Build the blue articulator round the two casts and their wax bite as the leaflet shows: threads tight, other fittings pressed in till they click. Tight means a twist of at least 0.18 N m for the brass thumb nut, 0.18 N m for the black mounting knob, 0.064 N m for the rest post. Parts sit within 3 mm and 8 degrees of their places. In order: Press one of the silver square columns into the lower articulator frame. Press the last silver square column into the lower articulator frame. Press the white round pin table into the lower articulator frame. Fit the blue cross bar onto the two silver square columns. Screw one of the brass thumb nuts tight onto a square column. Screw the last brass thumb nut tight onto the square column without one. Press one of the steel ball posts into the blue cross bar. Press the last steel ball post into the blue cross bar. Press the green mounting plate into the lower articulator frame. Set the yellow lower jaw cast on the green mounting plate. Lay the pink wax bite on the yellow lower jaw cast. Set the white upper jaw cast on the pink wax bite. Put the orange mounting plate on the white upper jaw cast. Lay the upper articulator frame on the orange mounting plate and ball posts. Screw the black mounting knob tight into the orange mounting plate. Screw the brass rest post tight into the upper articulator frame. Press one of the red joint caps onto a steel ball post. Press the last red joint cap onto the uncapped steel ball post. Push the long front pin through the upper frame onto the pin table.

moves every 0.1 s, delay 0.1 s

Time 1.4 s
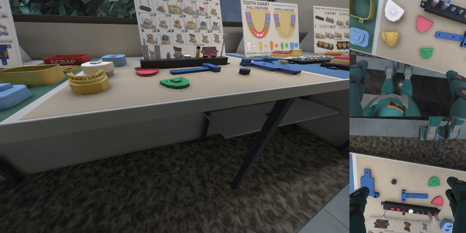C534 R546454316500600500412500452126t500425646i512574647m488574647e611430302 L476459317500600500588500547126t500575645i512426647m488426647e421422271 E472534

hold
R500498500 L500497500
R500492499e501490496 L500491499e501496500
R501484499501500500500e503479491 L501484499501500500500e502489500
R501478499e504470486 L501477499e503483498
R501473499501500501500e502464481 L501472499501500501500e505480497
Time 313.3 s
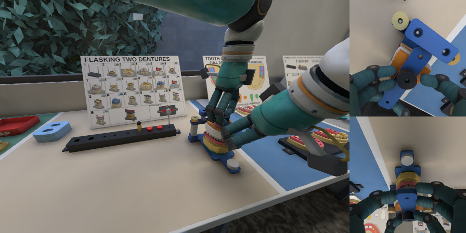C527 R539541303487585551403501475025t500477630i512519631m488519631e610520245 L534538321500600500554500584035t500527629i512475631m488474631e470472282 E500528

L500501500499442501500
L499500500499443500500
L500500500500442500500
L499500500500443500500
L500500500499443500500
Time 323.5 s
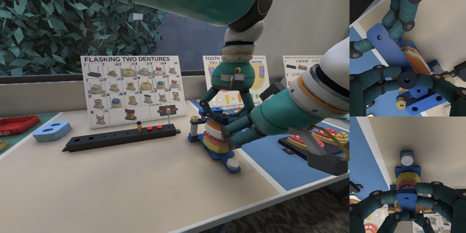C527 R539541303487585551403501475025t500477630i512518630m488519630e610520245 L534538320500600500416500554020t500520629i512483630m488483630e470472283 E500528

L500502500500559499500
L501502500500559499500
L501502500500558500500
L501502500501558500500
L501502500501559499500
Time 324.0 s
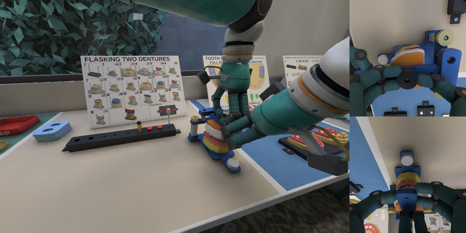C527 R539541303487585551403501475025t500477630i512518630m488519630e610520245 L534538320500600500507500600020t500520628i512483630m488483630e471472283 E500528

L500502500500559499500
L500502499500558500500
L501502499501559500500
L501502499501559500500
L500502499500558499500
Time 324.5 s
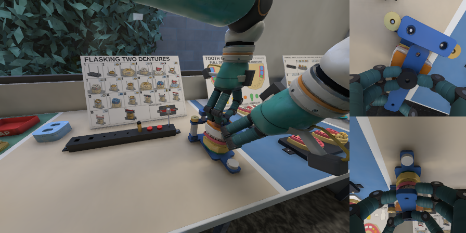C527 R539541303487585551403501475025t500477630i512518630m488519630e610520245 L534538320500600500591500541020t500520628i512483630m488483630e471472283 E500528

L500502499500559499500
L500502499501559500500
L500502499501558500500
L500502499500558500500
L500502499500559499500
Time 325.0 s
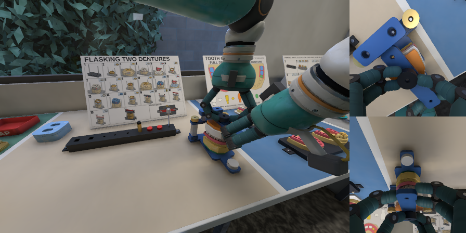C527 R539541303487585551403501475025t500477630i512518630m488519630e610520245 L534538320500600500579500439020t500520629i512483630m488483630e471472283 E500528

L500502499500559499500
L499502499500558500500
L499502499501558500500
L499502499501559499500
L499502500500558499500
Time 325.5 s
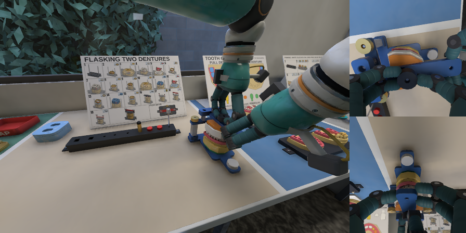C527 R539541303487585551403501475025t500477630i512518630m488519630e610520245 L534538320500600500473500404020t500520629i512483630m488483630e470472283 E500528

L499502500500558500500
L499502500500546500500
L499502500500523500500
hold
hold
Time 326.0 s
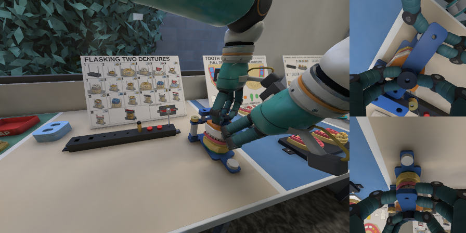C527 R539541303487585551403501475025t500477630i512518630m488519630e610520245 L534538320500600500429500430020t500520628i512483630m488483630e470472283 E500528

L500500500
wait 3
Lt500490494i500509496m500509496
Lt500496498i500504499m500504499
Lt500501500i500499500m500499500
Lt500502500i500498500m500498500
Lt500503500i500497500m500497500
Lt500504501i500496500m500496500
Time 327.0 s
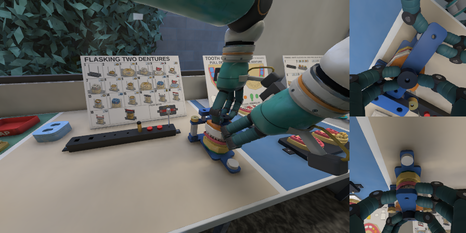C527 R539541303487585551403501475025t500477630i512518630m488519630e610520245 L534538320500600500429500430025t500523629i512481630m488481630e470472283 E500528

Lt500505500i500494500m500493500
Lt500503500m500495500
Lt500501500
hold
L500500500500499500500
L500499500500482500500
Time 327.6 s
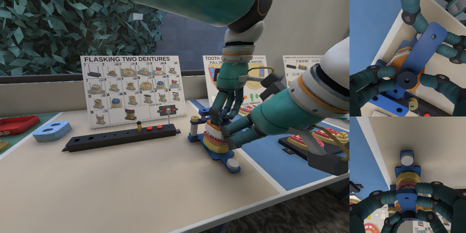C527 R539541303487585551403501475025t500477630i512518630m488519630e610520245 L534538320500600500429500430035t500527629i512475630m488475631e470472283 E500528

L500499500500460501500
L500499499500448501500
L500500499500445500500
L500500500500445500500
L500500500499444500500
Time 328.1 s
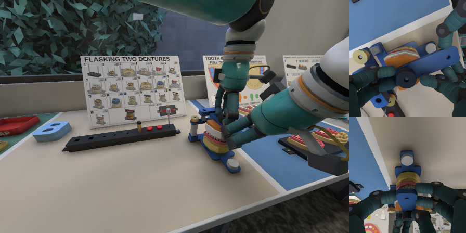C527 R539541303487585551403501475025t500477630i512518630m488519630e610520245 L534538320500600500500500400035t500527629i512475630m488475631e470471283 E500528

L501500500499444500500
L501500500500445500500
L500500500500445501500
Rt500506497i500497499m500495498 L500500500500445501500
L500500500500444500500
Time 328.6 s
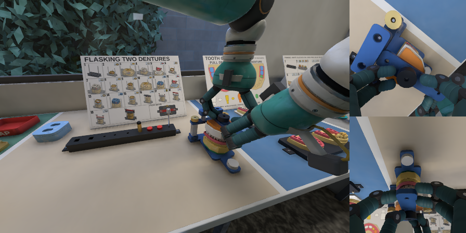C527 R539541303487585551403501475025t500477630i512518630m488519630e610520245 L534538320500600500586500450035t500527629i512475630m488475631e470471283 E500528

L500500500500445500500
L500500501499445500500
L500500501499445500500
L500500500500444500500
L500500500500445501500
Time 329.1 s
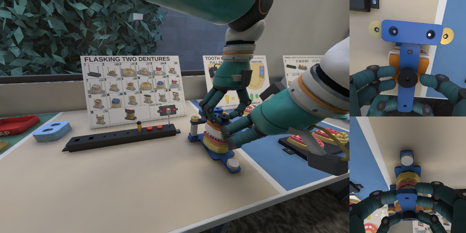C527 R539541303487585551403501475025t500477630i512519631m488520630e610520245 L534538320500600500588500548035t500527629i512475630m488475631e470470283 E500528

L500500500500445500500
L500500500500445500500
L499500500499445500500
L499500500499445500500e500503500
L499501500500444500500
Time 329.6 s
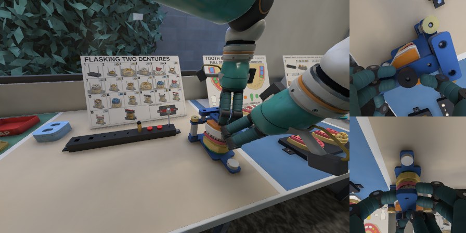C527 R539541303487585551403501475025t500477630i512519631m488520630e610520245 L534538320500600500504500600035t500527629i512475630m488475631e470470283 E500528

L500501499500445501500
L500500500499445501500
L500500500499445500500t500496500i500502500m500503500
L500500500500445500500t500493500i500505500m500505500
L500501500500446500500t500494500m500505500
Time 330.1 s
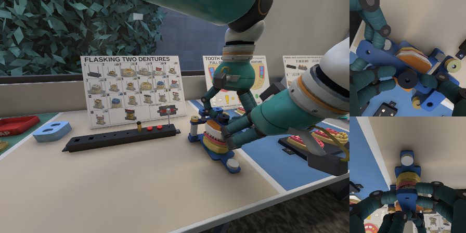C527 R539541303487585551403501475025t500477630i512519631m488520630e610520245 L534538320500600500416500555032t500525629i512476630m488476631e470470283 E500528

L500500500500463500500i500505500m500505500
L500501499500485500500t500503500i500505500m500505500
Li500505500m500501500
Lt500498498i500502499m500502498
Lt500491496i500505497m500506497
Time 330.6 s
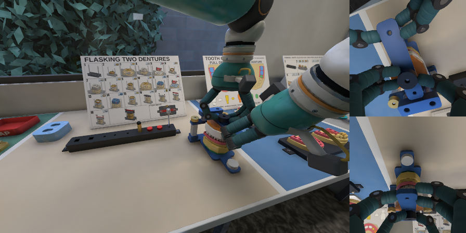C527 R539541303487585551403501475025t500477630i512519631m488520630e610520245 L534538320500600500401500514025t500524629i512482631m488481631e470470283 E500528

Lt500489495i500507496m500509496
hold
Lt500490495i500509496m500510496
Lt500489495m500511496
Li500509496
L500500500500501500500
L500501500500519500500i500509496
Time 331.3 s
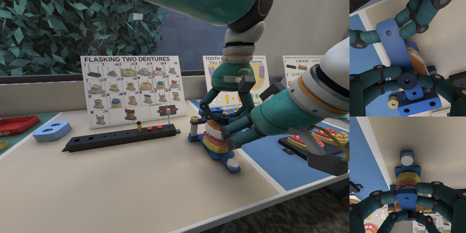C527 R539541303487585551403501475025t500477630i512519631m488520630e610520245 L534538320500600500401500515020t500520628i512483629m488482630e470470283 E500528

L500501501500542500500t500488494m500511495
L500501501500554500500
L500501501500557500500
L500501501500558500500
L500501501500558499500
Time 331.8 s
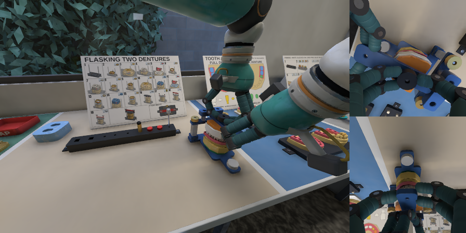C527 R539541303487585551403501475025t500477630i512519631m488520630e610520245 L534538320500600500453500588020t500520628i512483629m488482630e470471283 E500528

L500501501501558499500
Ri500496498m500494498 L501500500501558500500
L501500500501558500500
L501501500500558500500
L501501500500558500500
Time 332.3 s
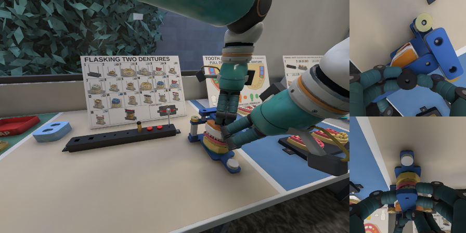C527 R539541303487585551403501475025t500477630i512519631m488520630e610520245 L534539320500600499564500577020t500520628i512483629m488482630e471471283 E500528

L501501500501556499500
L501501500501539499500
L500500500500516500500
hold
L500501500500500500500
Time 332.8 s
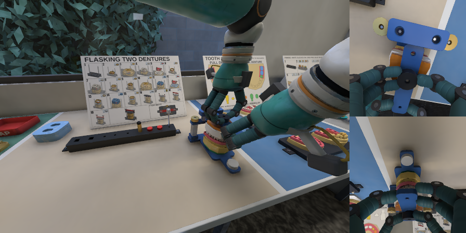C527 R539541303487585551403501475025t500477630i512519631m488520630e610520245 L534539321500600500591500541020t500520628i512484629m488482630e471471282 E500528

hold
L500501500500501500500
L500501500500510500500
L500500500500521500500
L500500500501527500500
L501501500501529500500
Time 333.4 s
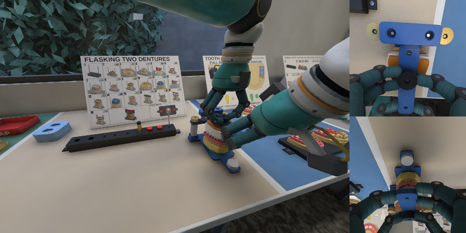C527 R539541303487585551403501475025t500477630i512519631m488520630e610520245 L534539321500600500599500516020t500520628i512484629m488482630e471471282 E500528

L501501500500529500500
L500500500500529500500
L500500500500529500500
L500501500500529500500
L500501500500519500500
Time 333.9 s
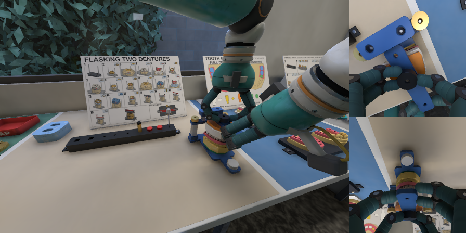C527 R539541303487585551403501475025t500477630i512519631m488520630e610520245 L534539320499600500591501459020t500520628i512484629m488482630e472471282 E500528

L500500500500508499500
hold
L500501500500500500500
hold
hold
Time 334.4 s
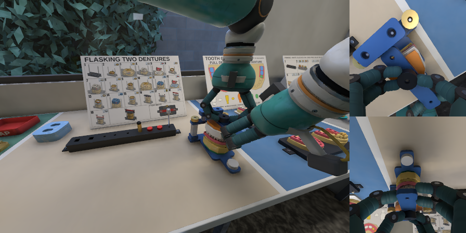C527 R539541303487585551403501475025t500477629i512519631m488520630e610520245 L534539320499600500590500456020t500520628i512484629m488482630e471471282 E500528

L500500500500508500500
L500500500500518500500
L501501500500523500500
L501501500500523500500
L500500500500523499500
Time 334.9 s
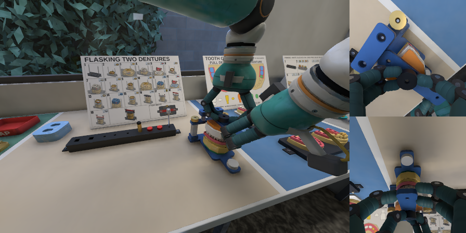C527 R539541303487585551403501475025t500477629i512519631m488520630e610520245 L534539320499600500573501432020t500520628i512484629m488482630e472471282 E500528

L501500500500524499500
L501501500500524500500
L501500500500523500500
L501500500500516500500
hold
